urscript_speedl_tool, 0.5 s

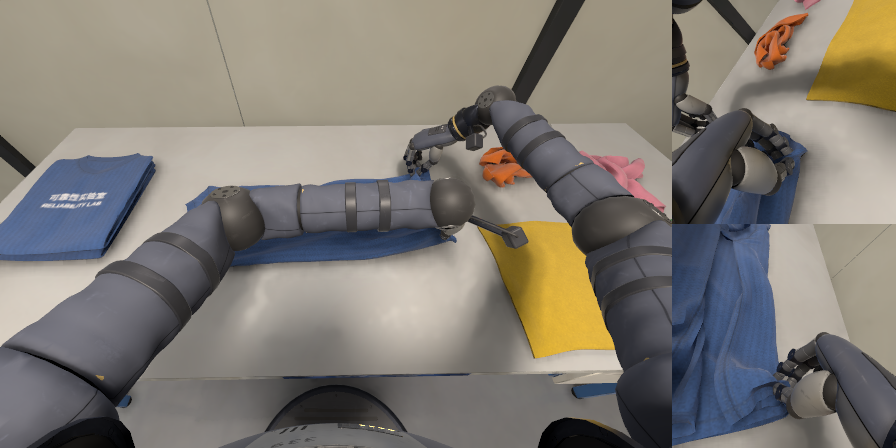R 216 479 549, 0 100 0, -92 0 39, 0, tips 16 45 122, 23 58 126, 4 56 125, -12 51 121, -28 53 110. L 236 482 345, 2 100 2, -57 3 -82, 0, tips 17 -47 121, 21 -61 125, 5 -60 124, -12 -56 122, -27 -57 110. Base. Head 0 52. Camera 1343, 0 79 61, 100 0 0

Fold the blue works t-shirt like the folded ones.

speedl(in_tool([0.004, 0.014, -0.048, 0.00, 0.00, 0.00]), a=5) # right
rq_move(255) # right
set_thumb([0.000, 0.000, 0.000]) # right
set_index([0.000, 0.000, 0.000]) # right
set_middle([0.000, 0.000, 0.000]) # right
set_ring([0.000, 0.000, 0.000]) # right
set_little([0.000, 0.000, 0.000]) # right
speedl(in_tool([-0.013, 0.016, -0.049, -0.05, -0.01, 0.00]), a=5) # left
rq_move(255) # left
set_thumb([0.000, 0.000, 0.000]) # left
set_index([0.000, 0.000, 0.000]) # left
set_middle([0.000, 0.000, 0.000]) # left
set_ring([0.000, 0.000, 0.000]) # left
set_little([0.000, 0.000, 0.000]) # left
set_base([0.000, 0.000, 0.000])
set_head([0.00, 0.00])
